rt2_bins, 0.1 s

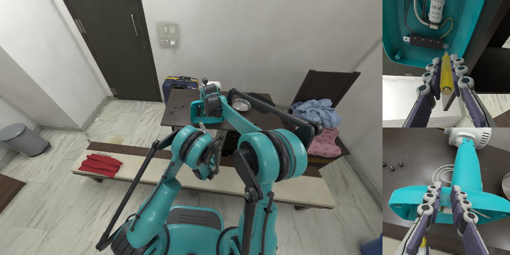R 769 -21 213, 72 4 -69, 7 -100 1, 17. L 649 -14 68, 94 28 -19, -6 -42 -90, 14. Camera 51 7 766, 64 6 -77, 9 -100 0

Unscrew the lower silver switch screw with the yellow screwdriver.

0 128 128 128 128 128 128 217 129 128 128 162 138 122 255
